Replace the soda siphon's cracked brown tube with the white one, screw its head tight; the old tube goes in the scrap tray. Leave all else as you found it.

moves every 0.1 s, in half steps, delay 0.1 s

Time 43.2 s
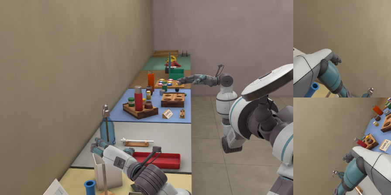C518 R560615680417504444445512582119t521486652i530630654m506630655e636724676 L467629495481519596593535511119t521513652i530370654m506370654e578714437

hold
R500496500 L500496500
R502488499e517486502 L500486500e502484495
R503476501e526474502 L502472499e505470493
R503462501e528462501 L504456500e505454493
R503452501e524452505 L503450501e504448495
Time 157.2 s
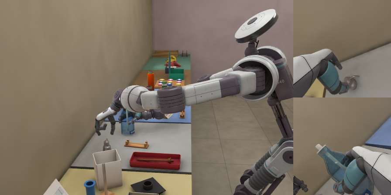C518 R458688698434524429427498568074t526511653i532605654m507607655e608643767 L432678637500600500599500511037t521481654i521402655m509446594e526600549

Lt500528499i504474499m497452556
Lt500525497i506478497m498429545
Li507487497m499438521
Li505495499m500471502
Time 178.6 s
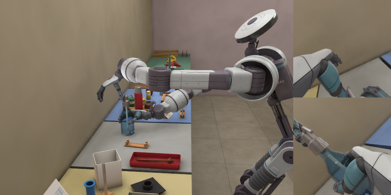C518 R457688698434524429427498568074t526511653i532605654m507607655e608642767 L434643697502600499600498498116t518513651i530377654m506377654e514587597

L529506578500506502500t505492503e500500550
L554504562500506502500t506494502e500500526
L571504539500506502500t507499501e500496498
L576504505502504502500t506503500e501494464
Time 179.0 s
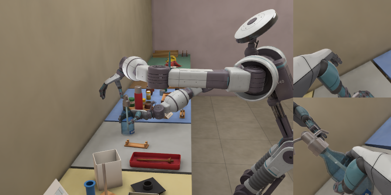C518 R458688698434524429427498568074t526511653i532605654m507607655e608643767 L440643711501600499600499493103t520501655i530377654m506377654e514587603

L572502479502506500500t505506499
L555504454500506498500t502508498
L535506436500506496500t499509498
L503502428500506496500t497509498
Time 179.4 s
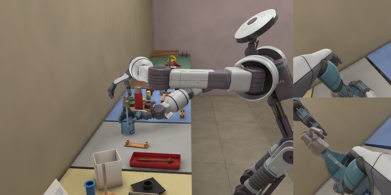C518 R458688698434524429427498568074t526511653i532605654m507607655e608643767 L454643706499600500599501489105t527502655i530377654m506377654e514586590

L475504428498508496500t495508498e509500432
L448504444498508498500t493506498e507498456
L431504461498508498500t492504498e503500480
L418506490500508498500t491501499e497504514
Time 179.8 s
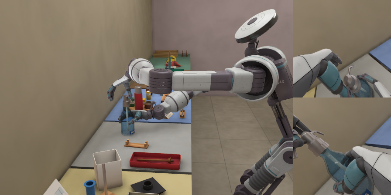C518 R458688697434524429427498568074t526511653i532605654m507607655e607643766 L449643693500600500599500485114t526512652i530377654m506377654e515587581

L417506516500508498500t492497500e493506542
L428506547500508500500t493494501e491504566
L447504566500508502500t495491502
L476506581500508502500t499490503
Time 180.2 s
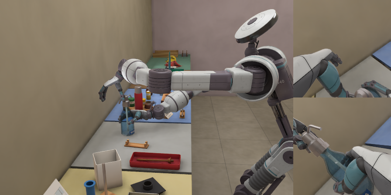C518 R457688697434524429427498568074t526511653i532605654m507607655e607642767 L435644697501600499598499480118t517516650i530377654m506377654e514588592

L502504582500506502500t503488503
L533506575500506502500t506489503e501498544
L554506558502506502500t508491503e498494524
L570506531502506502500t509496502e499494492
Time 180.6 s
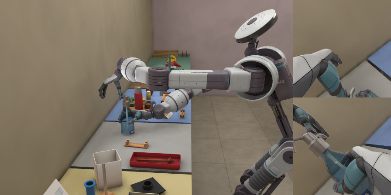C518 R458688698434524429427498568074t526511653i532605654m507607655e608643767 L438644712501600499597499474105t514503653i530377654m506377654e514587601

L578508506500506500500t509501501e500498466
L570504473500506500500t507505500e502496442
L554502450500506498500t505508499e505496426
L527504432500506498500t502510498
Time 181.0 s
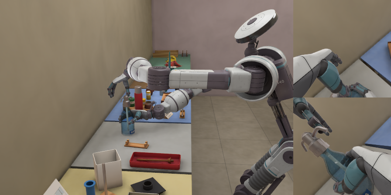C518 R458688698434524429427498568074t526511653i532605654m507607655e608643767 L452644711499600499595501470100t525498655i530377654m506377654e514587591

L501504428500506496500t499511498
L471504432500506496500t496510498
L448504444500506496500t494508498
L428506467498508498500t492506498e503500488
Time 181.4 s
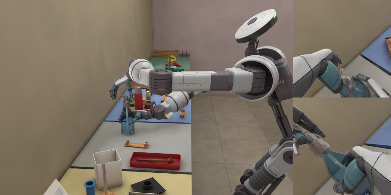C518 R458688697434524429427498568074t526511653i532605654m507607655e607643766 L452644698500600500594500466110t529508654i530377654m506377654e516588579

L418506492498508498500t491503498e496498522
L418506524498508500500t491499499e492500552
L430508549500508500500t492495500e491504568
L453506571500508500500t494491502
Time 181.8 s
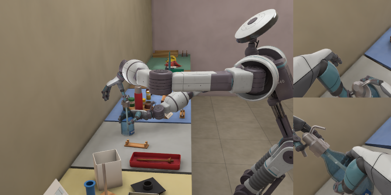C518 R457688697434524429427498568074t526511653i532605654m507607655e607642766 L438644698501600499592499462119t522517650i530377654m506377654e514588587

L478506581500508502500t496490502
L512506583500508502500t500490503
L537506573502506502500t504490503
L560504552502506502500t507491503e499496512
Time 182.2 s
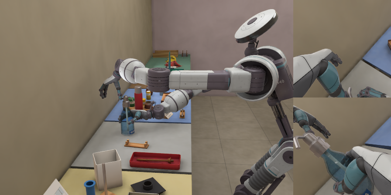C518 R457688698434524429427498568074t526511653i532605654m507607655e608643767 L437644713501600499590499456112t512509652i530377654m506377654e514589600

L574506529502506500500t510494502e501490484
L576504497500506500500t510499501
L568504471500504500500t509504500
L550504445500506498500t507506500
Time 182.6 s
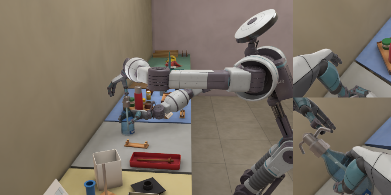C518 R458688698434524429427498568074t526511653i532605654m507607655e608643767 L451644717499600499588500452101t521498655i530377654m506377654e514588594

L527506432500506498500t504509499
L501504432500506498500t500510498
L484504445t497510498e508498450
L477504460498504496500t495508498e504496472
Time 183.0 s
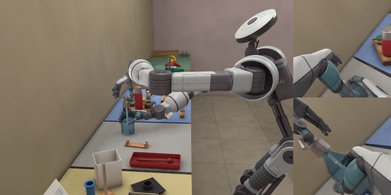C518 R458688697434524429427498568074t526511653i532605654m507607655e608643766 L456645704499600500586501449106t528504654i530377654m506377654e515589580

L476504474t493507498e503498482
Lt492504498e503498492
L492502497500502500500t492503499
L504504502t492501499
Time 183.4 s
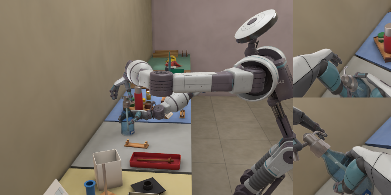C518 R458688697434524429427498568074t526511653i532605654m507607655e608642766 L454645700500600500585500448113t525510653i530377654m506377654e516588578

L514506501t493500500
L524504500t494498500
L530504500t499497500
L522504502t503497501
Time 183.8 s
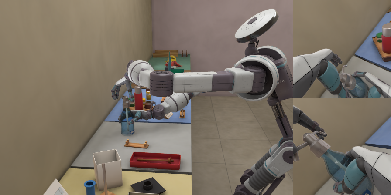C518 R458688697434524429427498568074t526511653i532605654m507607655e608643766 L458645700500600500585500447113t517510652i530377654m506377654e516588576

Lt504498501
hold
L496504502
hold
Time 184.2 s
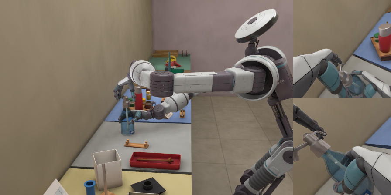C518 R458688697434524429427498568074t526511653i532605654m507607655e608643766 L460645700500600500585500447110t521507654i530377654m506377654e516588575

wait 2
L494508498500502498500t500498500i500504500m500504500
L494512496500506498500t500494500i500508500m500507500
L494512496500508500500t500491500i500510500m500510500
L496510498500506500500t500490499i500510500m500511500
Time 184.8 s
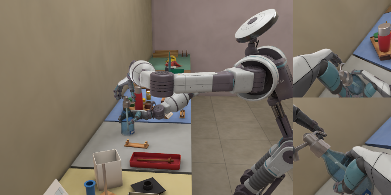C518 R458688697434524429427498568074t526511653i532605654m507607655e608643766 L460646699500600500584499445100t521503654i530383655m506382654e517589574

L496510498500504500500t500490499i500506500m500511500
L496510498500506500500t500491500i500506500m500505500
L494508498500514500500t500496500i500506500m500504500
L494504500500526498500t500499500i500502500m500501500
